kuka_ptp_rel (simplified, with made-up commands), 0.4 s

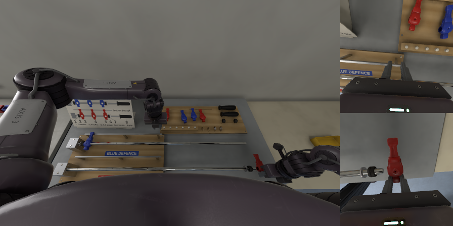R joints 88 115 -123 121 -61 -17 -88, 191 -457 79, -5 0 -100, 1 -100 0, 19. L joints 86 24 -107 99 -72 -6 -16, 430 70 115, 0 1 -100, 0 -100 -1, 24. Torso joints 822. Base. Head 0 56. Camera 125 -3 713, 56 0 -83, 0 -100 0

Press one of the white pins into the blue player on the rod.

R: PTP_REL {A1 -0.05, A2 0.11, A3 0.01, A4 0.16, A5 0.03, A6 -0.12, A7 0.01}
R: GRIP(10.7)
L: PTP_REL {A1 -4.17, A2 -14.68, A3 -0.68, A4 -19.42, A5 2.22, A6 2.00, A7 -3.78}
